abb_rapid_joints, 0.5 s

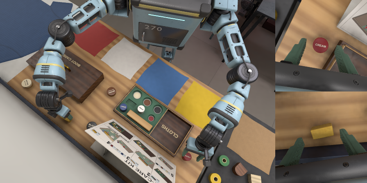R joints 101 43 -95 54 -89 78 -150, 601 -437 71, -1 -1 -100, 34 94 -1, 78. L joints 99 26 -89 55 77 -63 22, 698 242 86, 33 -5 -94, -16 -99 0, 62. Torso joints 465. Base. Camera 813 -58 969, -42 -2 -91, -17 98 6
T_ROB_R: MoveAbsJ [100.7,43.4,-95.1,53.5,-88.8,78.2,-150.0], vmax, fine, tool0;
T_ROB_R: g_MoveTo 77.8;
T_ROB_L: MoveAbsJ [98.9,26.4,-89.5,55.0,77.4,-63.2,21.8], vmax, fine, tool0;
T_ROB_L: g_MoveTo 62.0;
Set_torso [464.8];
Set_base [0.0,0.0,0.0];

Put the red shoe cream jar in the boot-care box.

T_ROB_R: MoveAbsJ [100.5,43.2,-95.1,53.3,-88.8,78.1,-150.0], vmax, fine, tool0;
T_ROB_L: MoveAbsJ [97.5,25.3,-91.6,52.9,78.3,-60.2,21.4], vmax, fine, tool0;
T_ROB_L: g_MoveTo 59.0;
Set_torso [465.8];
Set_base [-0.1,0.2,0.0];
